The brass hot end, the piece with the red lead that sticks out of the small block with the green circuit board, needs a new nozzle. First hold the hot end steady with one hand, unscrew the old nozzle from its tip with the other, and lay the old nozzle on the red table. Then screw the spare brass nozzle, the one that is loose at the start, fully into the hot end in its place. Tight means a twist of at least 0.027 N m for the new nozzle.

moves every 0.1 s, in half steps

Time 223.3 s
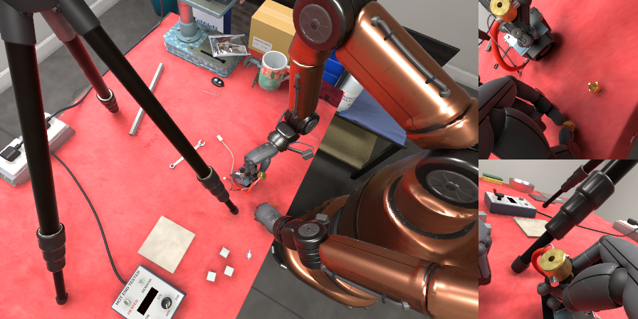C565 R522663306486579440405472484000t512545601i518534602m504530597r492537547e542561340 L531675282500600500567500426001t515472591i516454592m506462554r492464548e593575235

Ri491482486
L502502501
hold
hold
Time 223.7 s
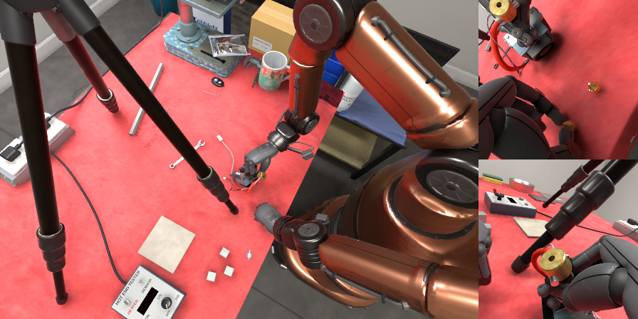C565 R522663306486579440405472484000t512545601i518532601m504530597r492537547e542561340 L531675282500600500567500426001t515472591i516454592m506462554r492464548e593575235

Lt500493497i501506497m500500499
Lt500501500i500501500m500500501
Lt500502500i500498500m500500501
Lt500505500i499495500m500500501
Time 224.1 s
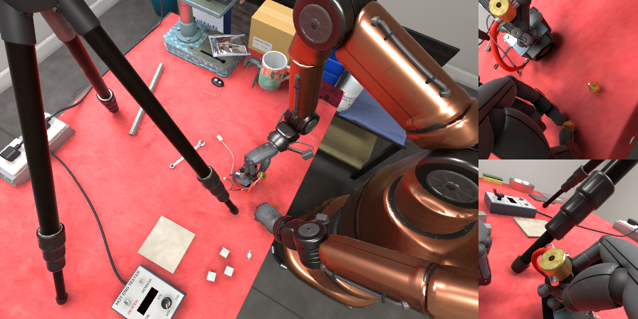C565 R522663306486579440405472484000t512545601i517532601m504530597r492537547e542561340 L531675282500600500567500426002t515473591i516454592m506462554r492464548e593575236

Lt499510500i498486500m500500502r500501502
Lt499509501m500501504r500501504
Lt499504500i499492500m500500505r500501504
Lm500500505r500501505
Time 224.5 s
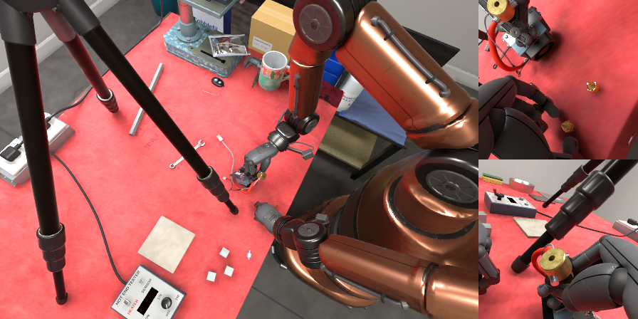C565 R522663306486579440405472484000t512545601i517532601m504530597r492537547e542561340 L531675282500600500567500426017t514482591i514441592m506463558r492465551e593576236

Ri492483487 Lm500500504r500501504
hold
Lt500499500r500500502
Rt506520488
hold
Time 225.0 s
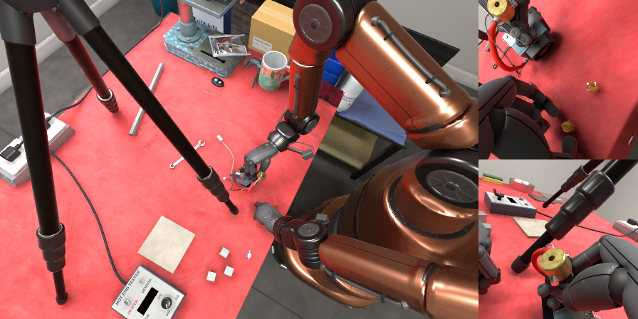C565 R522663306486579440405472484000t512545601i518533601m504530597r492537547e542561340 L531675282500600500567500426015t514480591i514441592m506463562r492466555e593576236

L500490500t500500499
L502476501m500500501
L509474509500502500500t500501500
L516486522500506500500
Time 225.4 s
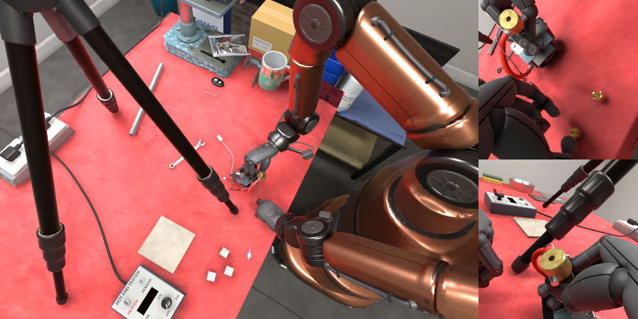C565 R522663306486579440405472484000t512545601i518533601m504530597r492537547e542561340 L531671283500600500567500425015t514480590i514441592m506463562r492466555e594572236

L522494531500508500500
L525498533500508500500
Ri491482486 L522504528500506500500
L516512519500504500500
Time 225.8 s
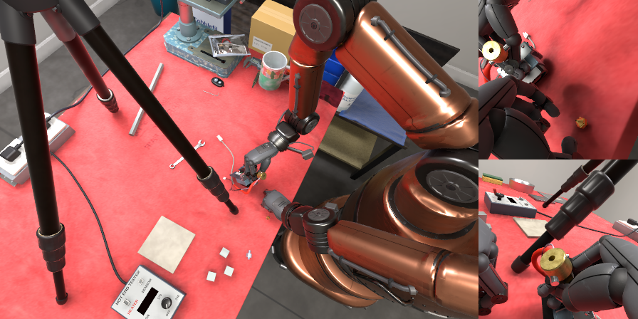C565 R522663306486579440405472484000t512545601i518533601m504530597r492537547e542561340 L537671290500600500562500422016t514481591i514441592m506463563r492466555e594571238

L511518513500504500500
L504518505
L500512500
hold
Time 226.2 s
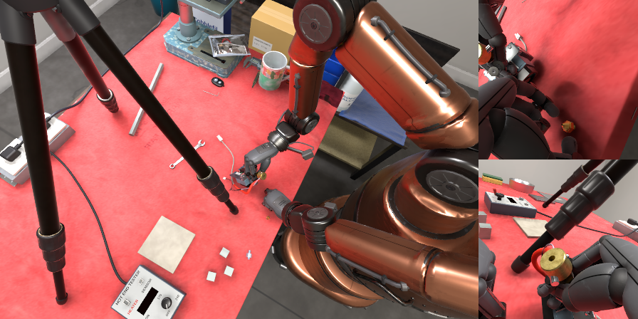C565 R522663306486579440405472484000t512545601i518533601m504530597r492537547e542561340 L537675291500600500561500421016t514481591i514441592m506463563r492466555e593574238

L500502500
hold
hold
L500500503t501495500i501505500
L499500504
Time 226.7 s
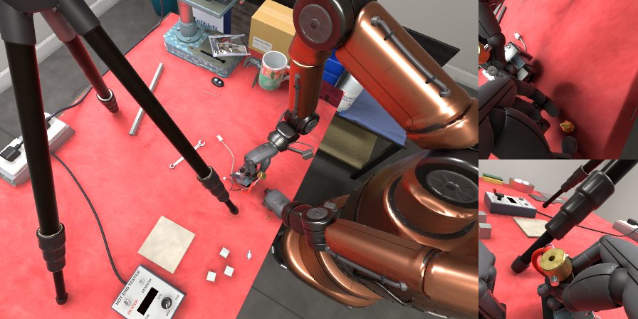C565 R522663306486579440405472484000t512545601i518533601m504530597r492537547e542561340 L537675291500600500561500421015t514480591i514442592m506463563r492466555e593574238

Li501505500
Li500505500
Lt500498500i500505500
Lt499502500i500505500
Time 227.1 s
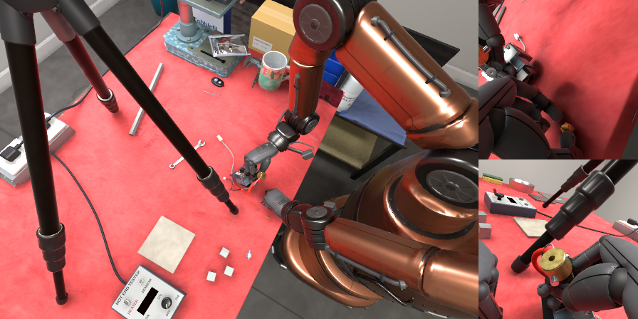C565 R522663306486579440405472484000t512545601i518533601m504530597r492537547e542561340 L537675292500600500561500421007t515475591i515448592m506463563r492466555e593574239

Lt500504500i501505500
Li501505500
Lt500502500i501505500
Li501505499
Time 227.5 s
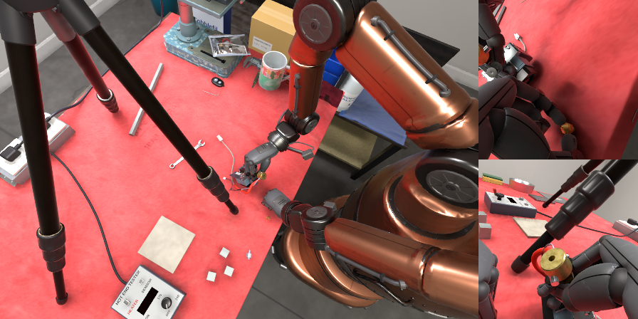C565 R522663306486579440405472484000t512545601i518533601m504530597r492537547e542561340 L537675292500600500561500421008t515479591i516453592m506463563r492466555e593574239

Lt500496499i500502498m500500499
Lt500495500i500502500m499500500
Lt500495500i500501500
Lt500499500i500500501
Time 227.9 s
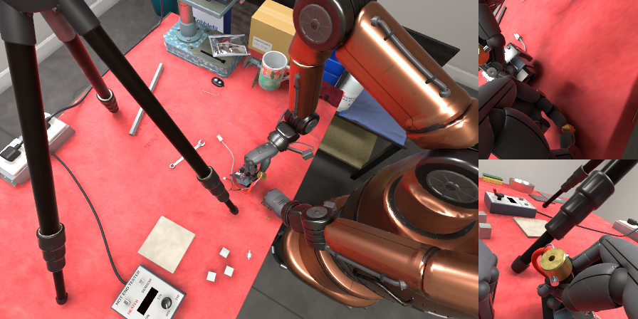C565 R522663306486579440405472484000t512545601i518533601m504530597r492537547e542561340 L537675292500600500561500421003t515475591i516457592m505463562r492466555e593574239

Lt500497498i500503498m500500499r500500499
Lm501500498r500500498
Lt501495498i501505497m501500497
Li501506497r500500498
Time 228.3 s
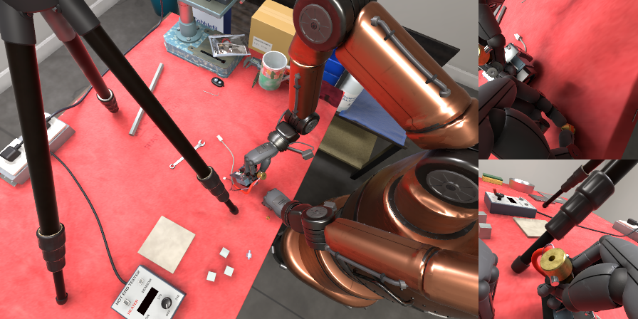C565 R522663306486579440405472484000t512545601i518533601m504530597r492537547e542561340 L537675292500600500561500421002t515474590i516456592m506463561r492466554e593574239

L501492498t500495498m500500497r500500498
L501476496i501507496r500500498
L498462489502488501500t500493497i502507495m500500497r500500498
L499454482505468504500
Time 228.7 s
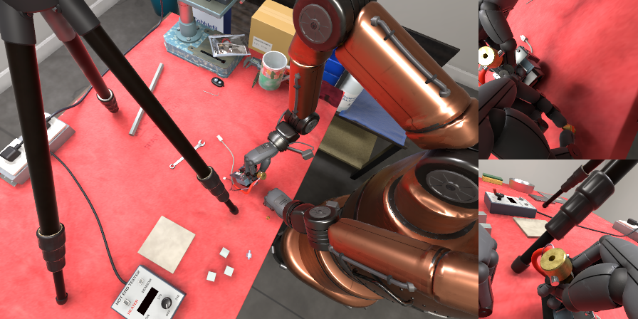C565 R522663306486579440405472484000t512545601i518533601m504530597r492537547e542561340 L537670290499600501564501423002t515474591i516457592m506463558r492466552e594570238

L498456479508448506500t501492496i502509494m500500498r500499498
L498462479511430508500e511476461
L497468480514420508500t500491495m500500498r500499498e507494463
L496470478517416507500t500490495i502510493
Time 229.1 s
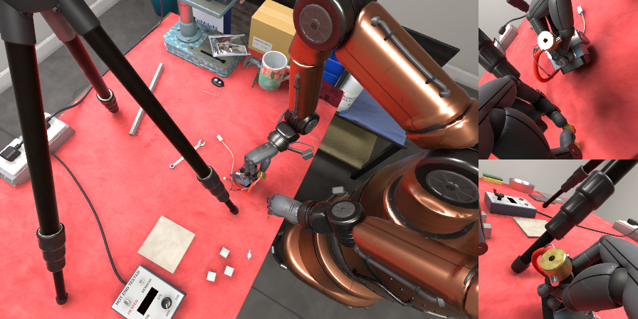C565 R522663306486579440405472484000t512545601i518533601m504530597r492537547e542561340 L537663287493600507589509456002t515474591i516457592m506463556r492465550e596564230

L496470478518416506500
L496470478521416505500t501489494i503511492m500499499r500499498
L495470479522418504500
L496470478524418500500e497506508
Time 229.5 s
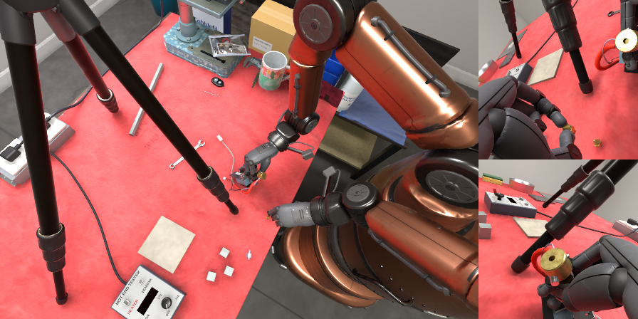C565 R522663306486579440405472484000t512545601i518533601m504530597r492537547e542561340 L535656282483597515597514520002t515474591i516457592m506463554r492464548e597564230

L495470479527418500500e498508503
L495470479528420498500e498508503
L497474488532420496500m500500499
L496484505535422493500
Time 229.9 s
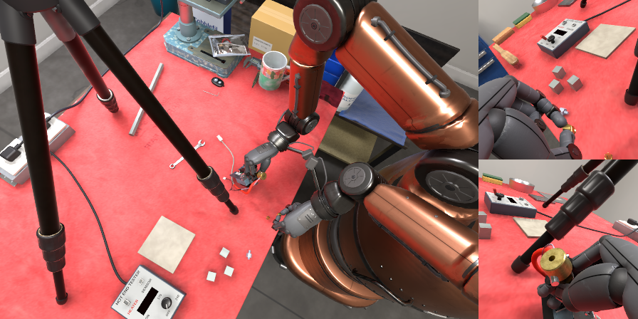C565 R522663306486579440405472484000t512545601i518532601m504530597r492537547e542561340 L534649278471593523561499580002t515474591i516457592m506462554r492464547e596566231

L499492522536424491500
Rt505520488 L499494532537424490500
L500496534540424489500
L500498537543426489500
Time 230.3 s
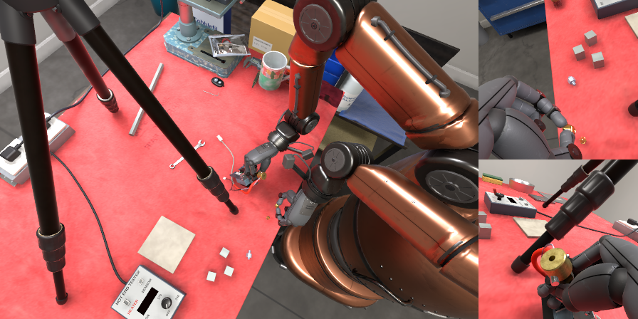C565 R522663306486579440405472484000t512545601i518532601m504530597r492537547e542561340 L534647283463588529513474596002t515474591i516457592m506462553r492464547e594571237

L500498537544430487500e495536511
L499496536546430484500
L498498533547432483500
L500498534549434484500
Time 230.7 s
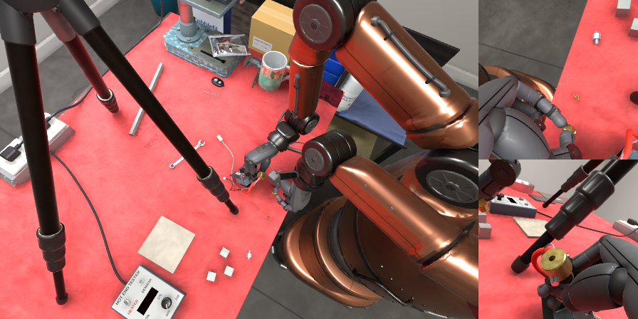C565 R522663306486579440405472484000t512545601i517532601m504530597r492537547e542561340 L533647292453580537454442568002t515474591i516457592m506462553r492464547e593579239

L501496533548440485500
L500496530546446484500
L497500525542452483500
L495506524536460484500
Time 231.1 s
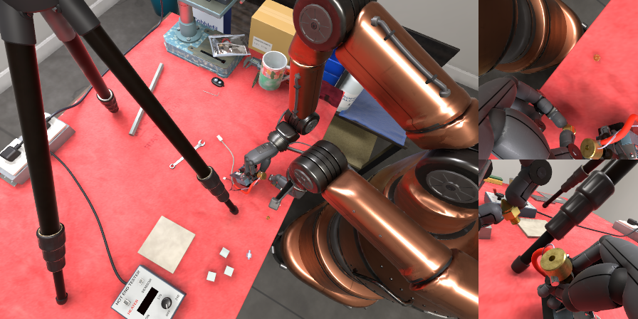C565 R522663306486579440405472484000t512545601i517532601m504530597r492537547e542561340 L533646298446573542429434525002t515474591i516457592m506462553r492464547e593585235

L492512521527470490500
L487518521516482495500
L490518517510492497500
hold
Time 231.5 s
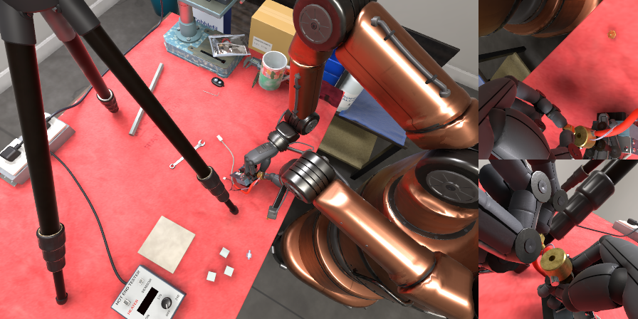C565 R522663306486579440405472484000t512545601i517532601m504530597r492537547e542561340 L530650303443570544422437499002t515474591i516457592m506462553r492464547e593590236

hold
hold
L498500499
hold
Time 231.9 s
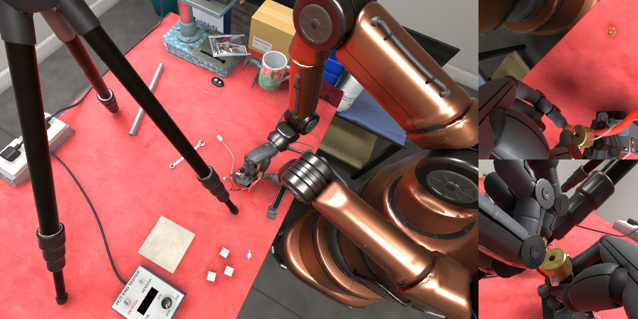C565 R522663306486579440405472484000t512545601i517532601m504530597r492537547e542561340 L530650303443569544422437498002t515474591i516457592m506462553r492464547e593591236

hold
L499500504496494502500
L499502509494492505500
L499504509495494504500
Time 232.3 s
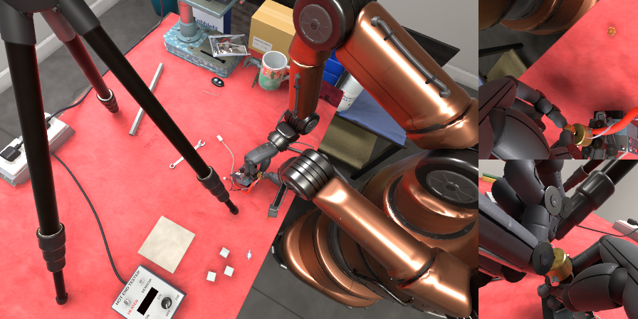C565 R522663306486579440405472484000t512545601i517532601m504530597r492537547e542561340 L530650304441570541423436497002t515474591i516457592m506462553r492464547e593590237

L496504505
hold
hold
Rt505521487i494487491
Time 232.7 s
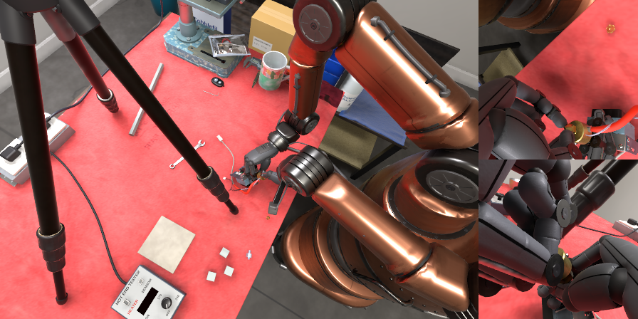C565 R522663306487579440405472484000t512545601i517532601m504530597r492537547e542561340 L529651305440570539424436497002t515474591i516457592m506462553r492464547e593590239

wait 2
Ri493485490 L500500500
hold
Ri492484489 L502502501
Rt506520487i492483488 L499502502
hold
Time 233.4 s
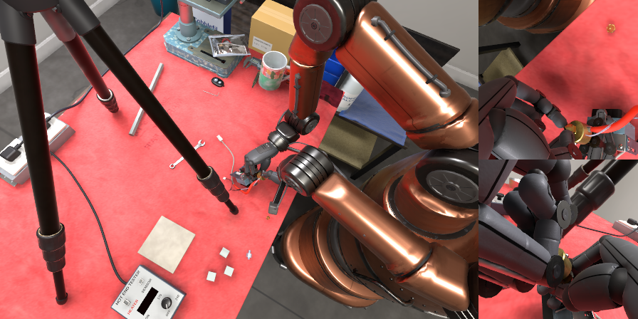C565 R522663306486579440405472484000t512545601i518534603m504530597r492537547e542561340 L529651305440570539424436497002t515474591i516457592m506462553r492464547e593590239

hold
hold
hold
L500504500487516511500
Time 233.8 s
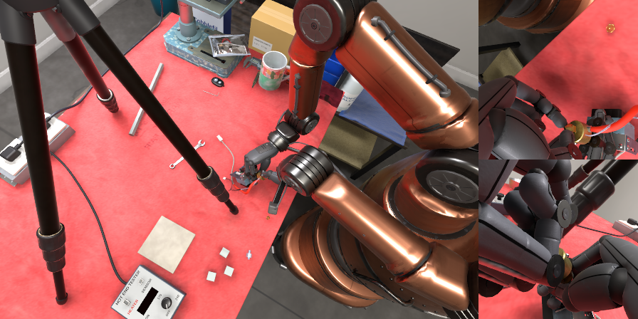C565 R522663306487579440405472484000t512545600i518533602m504530597r492537547e542561340 L529651305440570539424436497002t515474591i516457592m506462553r492464547e593590239

L500506497472534522500
Rt506520488 L499506494458552531500
L499506494449566540500
Ri492483488 L498506493445572542500
